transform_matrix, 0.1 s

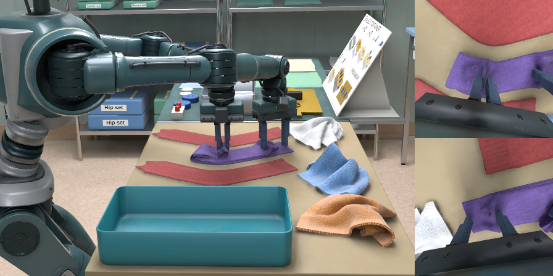R 592 -69 21, 0 0 -100, -100 -4 0, 52. L 448 -57 29, 1 0 -100, 91 -42 1, 10. Base. Camera -140 -1514 576, 33 89 -32, 93 -36 -3
right matrix: 0.035 -0.999 0.001 0.592 -0.999 -0.035 -0.005 -0.069 0.005 -0.001 -1.000 0.021; gripper: 0.052
left matrix: 0.416 0.909 0.007 0.448 0.909 -0.416 -0.003 -0.057 0.000 0.008 -1.000 0.029; gripper: 0.010
base: 0.000 0.000 0.000

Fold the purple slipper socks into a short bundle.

right matrix: 0.037 -0.999 0.002 0.592 -0.999 -0.037 -0.006 -0.069 0.006 -0.001 -1.000 0.021
left matrix: 0.412 0.911 0.007 0.450 0.911 -0.412 -0.003 -0.058 0.000 0.008 -1.000 0.029; gripper: 0.036
